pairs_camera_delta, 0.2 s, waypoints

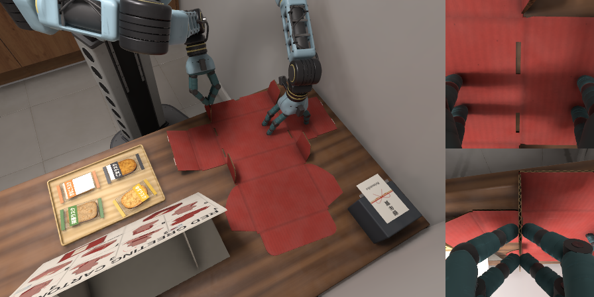R -48 -152 891, 19 91 36, 94 -27 19, 2, tips 18 -8 131, 19 10 131, -19 7 131, -19 -7 131. L 205 -86 934, -3 50 86, 94 -27 19, 112, tips 19 66 131, 19 -66 131, -19 -66 131, -19 66 131. Base. Camera 774, 3 -50 -87

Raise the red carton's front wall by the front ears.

R: position x=+1 y=+1 z=+1 rotation rx=+0.1 ry=-0.1 rz=+0.0 grip=-1 thumb thumb_x=+0 thumb_y=+20 thumb_z=-11 index index_x=+0 index_y=-25 index_z=-15 middle middle_x=+0 middle_y=-24 middle_z=-16 ring ring_x=+0 ring_y=+24 ring_z=-16 | L: position x=+0 y=+4 z=+10 rotation rx=+0.1 ry=-0.2 rz=+0.1 grip=-10 thumb thumb_x=+0 thumb_y=-5 thumb_z=+2 index index_x=+0 index_y=+10 index_z=+4 middle middle_x=+0 middle_y=+6 middle_z=+3 ring ring_x=+0 ring_y=-7 ring_z=+2 | base forward=+0 left=+0 turn_left=+0.0
